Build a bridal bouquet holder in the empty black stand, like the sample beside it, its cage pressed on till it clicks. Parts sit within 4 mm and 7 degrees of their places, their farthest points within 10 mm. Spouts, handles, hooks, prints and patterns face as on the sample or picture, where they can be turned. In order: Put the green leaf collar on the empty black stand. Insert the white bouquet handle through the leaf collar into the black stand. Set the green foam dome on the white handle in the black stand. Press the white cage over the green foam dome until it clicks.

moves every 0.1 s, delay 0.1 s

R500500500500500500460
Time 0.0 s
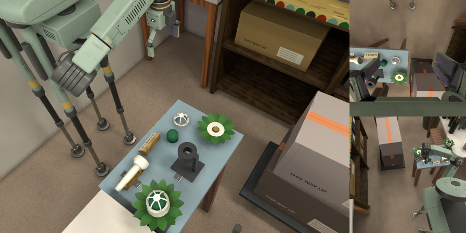C554 R488643431500600500554500584120e430626378

R502503495501502498460
R505508489503506495460
R508512482504510491460
R510515478505512489460
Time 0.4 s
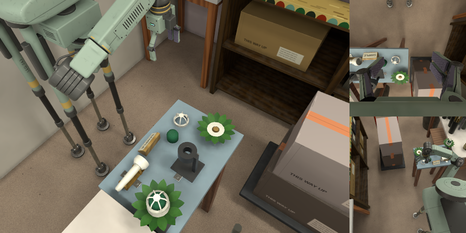C554 R490646428505600503558495581102e428628376

R511516476505512488460
R511516476505513488460
R511516475505513488460
R511516475506513488460
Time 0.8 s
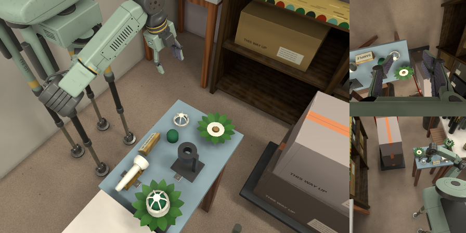C554 R495652418523597508570478568066e419639370

R510516476506512489464
R510516475505513489500
R511516475505513488500
R511516476505513488500e476528497
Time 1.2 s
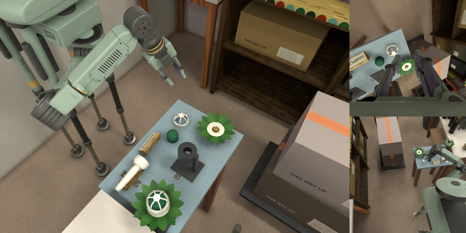C554 R499659408540591510577461551030e409651366

R511516476505513488500
R511516475505513488500
R510516476505512488500
R510516475506513488500
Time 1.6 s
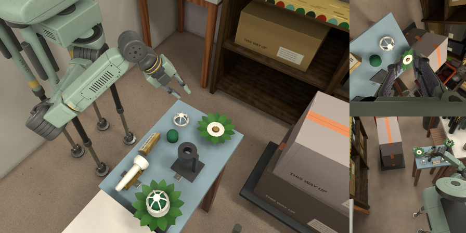C554 R504666397557582508576444533025e400664365

R510517477505513489500
R509519480505513489500
R507522484505513488500
R504524488505513488500
